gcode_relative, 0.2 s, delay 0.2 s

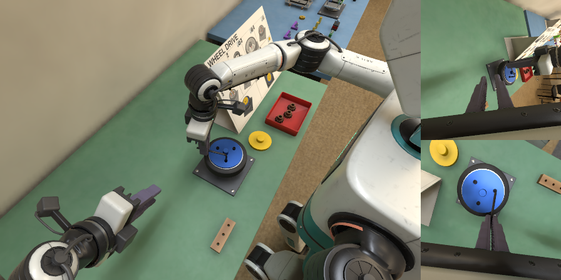R 446 119 127, 0 1 -100, -44 90 1, 4. L 411 329 212, 24 -69 -68, 0 -71 71, 20. Base. Camera 173 391 730, 39 -42 -82, -74 -68 0

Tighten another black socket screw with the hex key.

T1 G91 G1 X1.4 Y-14.2 Z0.3 A0.0 B0.2 C-11.6 S0.0
